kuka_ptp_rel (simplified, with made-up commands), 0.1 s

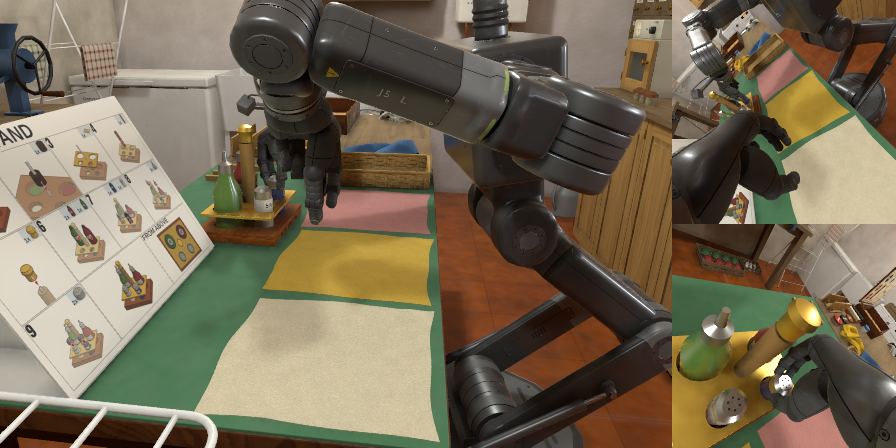R joints 111 -7 -101 85 84 -112 147, 460 47 86, 1 -3 -100, 50 -87 3, 22, tips 14 25 124, 23 61 125, 6 63 124, -10 43 56, -22 42 51. L joints 106 82 -78 81 128 -112 -86, 368 473 182, -1 0 -100, 17 98 0, 37, tips 15 -20 124, 24 -72 125, 6 -72 125, -10 -40 66, -22 -39 60. Torso joints 193. Base. Camera 365 1066 385, -2 -93 -36, -100 3 0

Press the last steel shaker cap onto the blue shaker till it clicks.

R: PTP_REL {A1 0.08, A2 -0.14, A3 0.09, A4 -0.19, A5 0.05, A6 -0.09, A7 -0.08}
R: GRIP(7.3)
L: GRIP(37.7)
